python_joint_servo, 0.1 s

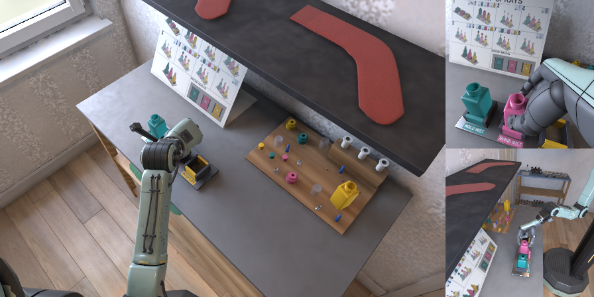R joints -52 3 111 -6 -66 52, 417 461 104, -8 51 -85, 98 18 2, 24, tips 19 26 149, 20 84 150, 8 54 76, -14 51 67. Torso joints 694. Base. Camera 237 -91 888, 30 46 -83, 83 -56 -1
arm.servo_j([-0.908, 0.051, 1.938, -0.104, -1.160, 0.907])
arm.gripper.move(0.024)
arm.move_thumb(0.019, 0.026, 0.149)
arm.move_index(0.020, 0.084, 0.150)
arm.move_middle(0.008, 0.054, 0.076)
arm.move_ring(-0.014, 0.051, 0.067)
torso.move(0.694)
base.move(0.000, 0.000, 0.000)

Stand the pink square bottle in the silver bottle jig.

arm.servo_j([-0.908, 0.050, 1.936, -0.104, -1.158, 0.907])
arm.gripper.move(0.009)
arm.move_thumb(0.020, 0.034, 0.148)
arm.move_index(0.021, 0.076, 0.149)
arm.move_ring(-0.014, 0.052, 0.067)
